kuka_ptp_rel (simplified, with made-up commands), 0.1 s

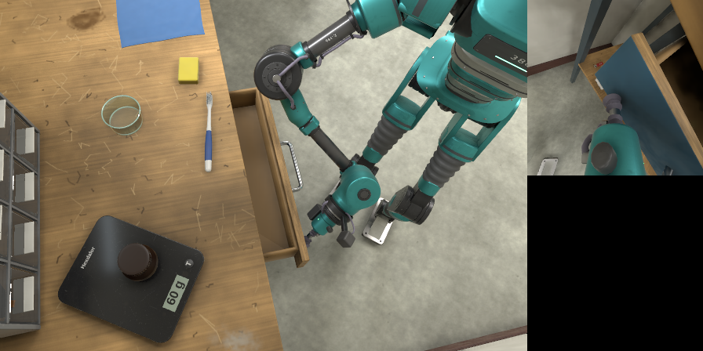R joints 75 37 -110 105 -9 -83 -112, 465 -139 5, 78 -23 -58, 27 -72 64, 40. Torso joints 425. Camera 676 -145 846, -33 -17 -93, -54 84 4

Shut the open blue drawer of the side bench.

PTP_REL {A1 1.95, A2 1.36, A3 -0.84, A4 -2.49, A5 0.94, A6 4.28, A7 0.28}
